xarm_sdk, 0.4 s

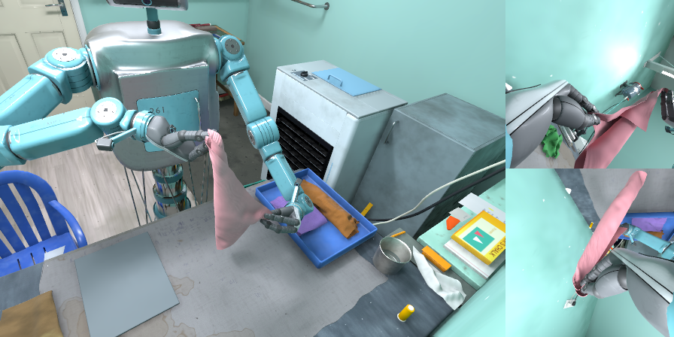R 528 -54 501, 71 46 54, 22 57 -79, 0, tips 14 42 125, 21 50 125, 3 46 125. L 571 88 237, -22 -91 36, -97 15 -20, 0, tips 17 -40 125, 23 -50 126, 3 -45 124. Base. Camera 945 -253 814, -62 46 -64, 53 84 9
right.set_servo_cartesian([528.4, -54.4, 501.1, -55.9, 17.3, -45.2])
right.set_gripper_position(0)
right.move_thumb(13.9, 42.0, 124.5)
right.move_index(21.0, 49.5, 125.4)
right.move_middle(3.3, 45.9, 124.5)
left.set_servo_cartesian([571.1, 88.2, 237.0, -29.5, -65.8, 108.3])
left.set_gripper_position(0)
left.move_thumb(16.7, -40.2, 125.3)
left.move_index(23.1, -50.0, 125.6)
left.move_middle(3.4, -44.6, 124.3)
base.move(0.0, 0.0, 0.0)

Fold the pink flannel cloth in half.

right.set_servo_cartesian([532.3, -58.0, 495.5, -51.4, 2.0, -48.4])
right.move_thumb(17.6, 66.7, 113.6)
right.move_index(19.2, 32.5, 117.7)
right.move_middle(4.8, 38.1, 120.7)
left.set_servo_cartesian([573.6, 84.3, 232.8, -32.4, -67.9, 110.5])
left.move_thumb(18.2, -66.8, 113.8)
left.move_index(18.8, -33.0, 117.9)
left.move_middle(4.9, -38.4, 120.6)
